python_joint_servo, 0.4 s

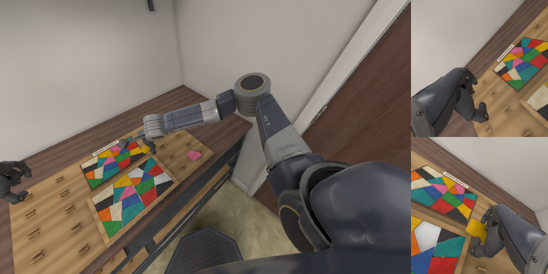R joints 6 93 -108 80 61 -50 71, 541 92 907, -2 9 -100, 93 36 2, 24, tips 17 19 106, 17 72 107, 6 44 72, -10 40 63, -22 39 57. L joints 96 103 -91 110 84 -52 31, 431 422 1007, 0 -1 -100, -98 -20 0, 31, tips 16 -15 108, 16 -79 108, 6 -43 74, -10 -40 66, -22 -39 59. Torso joints 559. Base. Camera 106 -24 1417, 61 -22 -76, -34 -94 0
right.servo_j([0.106, 1.628, -1.888, 1.402, 1.066, -0.864, 1.248])
right.gripper.move(0.024)
right.move_thumb(0.017, 0.019, 0.106)
right.move_index(0.017, 0.072, 0.107)
right.move_middle(0.006, 0.044, 0.072)
right.move_ring(-0.010, 0.040, 0.063)
right.move_little(-0.022, 0.039, 0.057)
left.servo_j([1.683, 1.793, -1.584, 1.916, 1.462, -0.902, 0.547])
left.gripper.move(0.031)
left.move_thumb(0.016, -0.015, 0.108)
left.move_index(0.016, -0.079, 0.108)
left.move_middle(0.006, -0.043, 0.074)
left.move_ring(-0.010, -0.040, 0.066)
left.move_little(-0.022, -0.039, 0.059)
torso.move(0.559)
base.move(0.000, 0.000, 0.000)

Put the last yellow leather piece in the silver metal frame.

right.servo_j([0.161, 1.593, -1.910, 1.817, 0.795, -1.124, 1.794])
right.gripper.move(0.023)
right.move_thumb(0.016, 0.020, 0.106)
right.move_little(-0.021, 0.039, 0.057)
left.servo_j([1.681, 1.795, -1.583, 1.913, 1.464, -0.903, 0.545])
left.move_thumb(0.015, -0.015, 0.108)
left.move_little(-0.021, -0.039, 0.059)
torso.move(0.558)
